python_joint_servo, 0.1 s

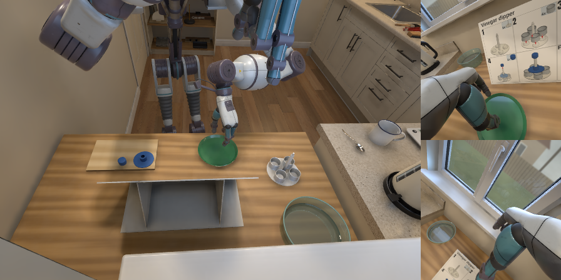R joints 100 14 -45 88 45 -113 47, 766 5 602, 0 0 -100, 100 0 0, 83, tips 21 -14 152, 22 125 154, 9 55 93. L joints 49 41 -61 132 17 -97 88, 524 71 112, 2 -16 -99, -96 -29 3, 36, tips 21 -19 153, 21 -97 155, 9 -55 93. Torso joints 539. Base. Camera 1060 -165 761, -61 23 -76, 28 96 6
right.servo_j([1.739, 0.252, -0.791, 1.528, 0.789, -1.969, 0.827])
right.gripper.move(0.083)
right.move_thumb(0.021, -0.014, 0.152)
right.move_index(0.022, 0.125, 0.154)
right.move_middle(0.009, 0.055, 0.093)
left.servo_j([0.853, 0.717, -1.058, 2.305, 0.301, -1.687, 1.530])
left.gripper.move(0.036)
left.move_thumb(0.021, -0.019, 0.153)
left.move_index(0.021, -0.097, 0.155)
left.move_middle(0.009, -0.055, 0.093)
torso.move(0.539)
base.move(0.000, 0.000, 0.000)

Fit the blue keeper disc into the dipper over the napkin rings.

right.servo_j([1.741, 0.252, -0.791, 1.529, 0.789, -1.970, 0.828])
right.move_index(0.022, 0.130, 0.153)
right.move_middle(0.008, 0.055, 0.093)
left.servo_j([0.858, 0.642, -1.102, 2.283, 0.271, -1.635, 1.516])
